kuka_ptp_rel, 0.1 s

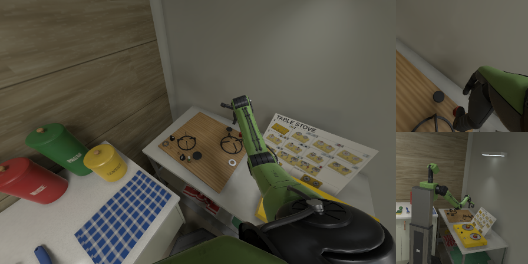R joints 36 26 74 -82 37, 623 -431 1022, -1 0 -100, 68 -73 -1, 16, tips 16 25 108, 17 69 109, 6 44 73, -10 40 64. Torso joints 830. Base. Head -18 48. Camera 125 -25 1583, 64 -21 -74, -31 -95 0

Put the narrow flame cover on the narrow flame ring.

PTP_REL {A1 3.14, A2 -0.41, A3 -5.21, A4 2.78, A5 -2.37}
GRIP(30.9)
